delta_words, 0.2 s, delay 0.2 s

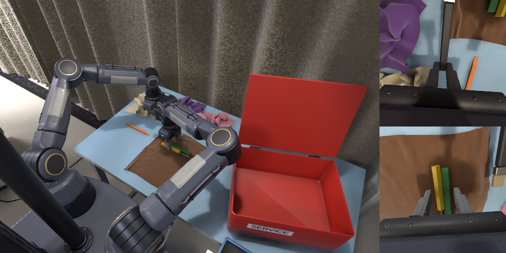R -80 834 704, 1 100 0, 53 -1 85, 42. L -163 811 857, -1 100 0, -51 0 -86, 13. Base. Camera 868, 0 72 70, 100 0 0

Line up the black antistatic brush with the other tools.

R right 13 up 20 near 1 cw 8 close 3 L right 1 near 9 tipaway 0 close 4 B500500500
